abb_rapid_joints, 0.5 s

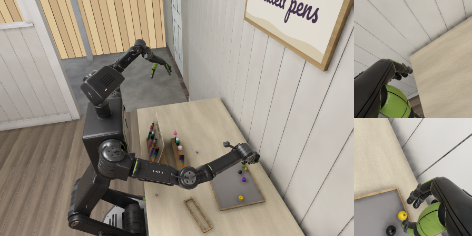R joints 68 16 -49 42 -114 62 154, 690 -145 53, 0 0 -100, 77 64 0, 30, tips 15 24 125, 24 69 126, 6 69 125, -10 40 66, -21 39 59. L joints 90 93 -44 116 -87 99 -151, 339 432 347, 0 0 -100, -99 -10 0, 96, tips 15 12 123, 21 -106 124, 4 -106 125, -13 -107 122, -28 -104 102. Torso joints 416. Base. Camera 205 -893 1035, 13 78 -62, 98 -20 -5
T_ROB_R: MoveAbsJ [68.3,16.1,-48.8,42.5,-114.1,61.6,153.6], vmax, fine, tool0;
T_ROB_R: g_MoveTo 29.9;
T_ROB_R: Set_thumb [15.2,24.3,124.7];
T_ROB_R: Set_index [24.0,69.3,125.6];
T_ROB_R: Set_middle [6.4,69.1,125.2];
T_ROB_R: Set_ring [-10.3,40.3,66.0];
T_ROB_R: Set_little [-21.4,39.0,59.1];
T_ROB_L: MoveAbsJ [89.6,93.2,-43.6,116.5,-87.5,98.6,-151.4], vmax, fine, tool0;
T_ROB_L: g_MoveTo 96.0;
T_ROB_L: Set_thumb [15.0,12.0,123.1];
T_ROB_L: Set_index [21.1,-105.7,124.2];
T_ROB_L: Set_middle [4.0,-106.2,125.3];
T_ROB_L: Set_ring [-12.5,-106.9,121.5];
T_ROB_L: Set_little [-28.1,-104.4,102.2];
Set_torso [416.0];
Set_base [0.0,0.0,0.0];

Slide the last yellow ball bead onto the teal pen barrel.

T_ROB_R: MoveAbsJ [66.2,15.6,-49.1,41.1,-114.5,58.7,153.2], vmax, fine, tool0;
T_ROB_R: g_MoveTo 30.0;
T_ROB_R: Set_thumb [15.1,24.4,124.7];
T_ROB_R: Set_middle [6.4,69.4,125.6];
T_ROB_R: Set_ring [-10.4,40.0,65.8];
T_ROB_R: Set_little [-21.1,39.1,59.1];
T_ROB_L: Set_thumb [15.0,11.9,123.1];
Set_base [0.1,0.0,0.0];
